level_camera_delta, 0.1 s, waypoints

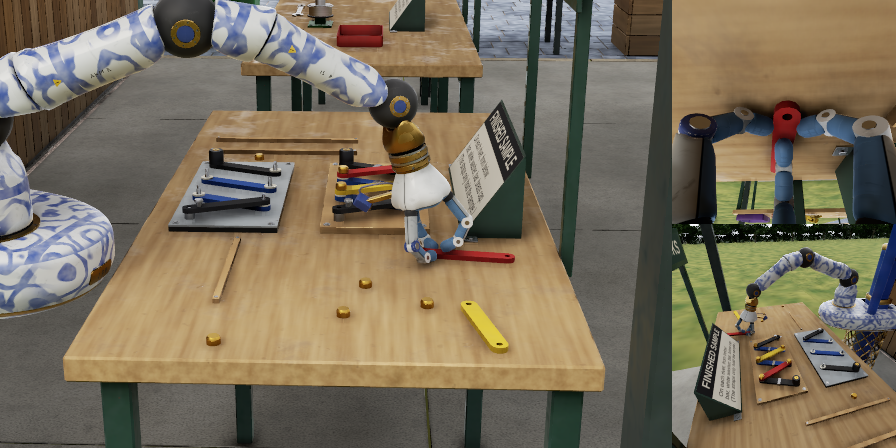R 160 629 1623, 30 95 -2, 55 -16 82, 20, tips 0 -20 131, 16 13 132, -12 7 129. Base. Camera 1491, 0 34 94, 100 0 0

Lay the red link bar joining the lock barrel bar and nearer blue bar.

R498502500499499500485t500506497i492490493m503498498 B500500500
